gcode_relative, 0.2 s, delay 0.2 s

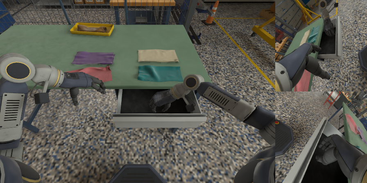R 431 -115 794, -1 2 -100, 0 100 2, 30, tips 15 24 124, 21 70 126, 4 70 126, -12 70 122, -28 73 109. L 399 195 963, 2 -5 -100, -50 86 -6, 96, tips 15 12 123, 21 -104 125, 4 -107 126, -13 -107 122, -28 -103 103. Base. Head 0 52. Camera 108 0 1374, 61 0 -79, 0 -100 0

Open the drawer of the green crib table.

T1 G91 G1 X-5.4 Y0.2 Z0.7 A0.0 B0.0 C0.0 S30.6
